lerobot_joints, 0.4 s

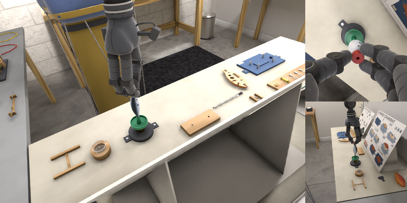R joints 115 21 -127 119 -59 4 -132, 650 -79 192, 5 -5 -100, 70 -71 7, 11, tips 0 -18 177, 15 15 179, -15 16 179. Torso joints 828. Base. Camera 1037 -197 484, -68 30 -66, 48 87 -10
{"j1.pos": 114.6, "j2.pos": 21.3, "j3.pos": -127.1, "j4.pos": 119.3, "j5.pos": -58.8, "j6.pos": 4.2, "j7.pos": -132.1, "grip.pos": 7, "thumb_x.pos": 0.0, "thumb_y.pos": -18.0, "thumb_z.pos": 176.9, "index_x.pos": 15.2, "index_y.pos": 15.1, "index_z.pos": 178.9, "middle_x.pos": -15.2, "middle_y.pos": 16.2, "middle_z.pos": 178.8, "t1.pos": 828.1, "forward.pos": 0.0, "left.pos": 0.0, "turn_left.pos": 0.0}

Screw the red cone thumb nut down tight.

{"j1.pos": 112.1, "j2.pos": 21.9, "j3.pos": -123.7, "j4.pos": 117.1, "j5.pos": -63.1, "j6.pos": 6.6, "j7.pos": -95.9, "grip.pos": 0, "thumb_x.pos": 0.0, "thumb_y.pos": 0.9, "thumb_z.pos": 167.5, "index_x.pos": 15.2, "index_y.pos": -0.8, "index_z.pos": 171.3, "middle_x.pos": -15.2, "middle_y.pos": -1.0, "middle_z.pos": 171.3, "t1.pos": 827.7, "forward.pos": 0.0, "left.pos": 0.1, "turn_left.pos": 0.0}
